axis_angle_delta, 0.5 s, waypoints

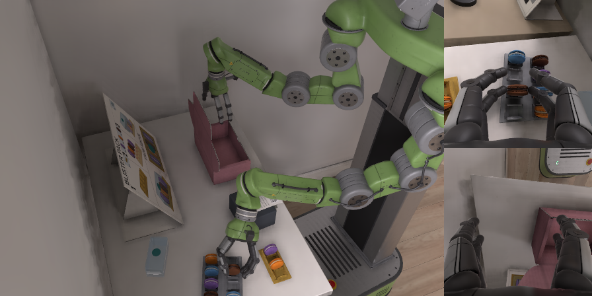R 386 -450 98, 0 0 -100, 0 100 0, 126, tips 18 -74 147, 18 74 147, -18 74 147, -18 -74 147. L 627 153 54, 48 52 -71, 86 -45 26, 36, tips 18 26 147, 18 -26 147, -18 -28 147, -18 27 147. Base. Camera 930 678 1192, -31 -62 -72, -89 45 0

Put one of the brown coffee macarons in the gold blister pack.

right position: 0.0 0.0 0.0; rotation: -0.63 -0.77 -0.01 0.1
left position: -3.3 0.5 10.6; rotation: 0.25 0.56 0.79 6.4; gripper: 3.6; thumb: 0.0 0.0 0.0; index: 0.0 0.0 0.0; middle: 0.0 0.3 0.0; ring: 0.0 -0.3 -0.1
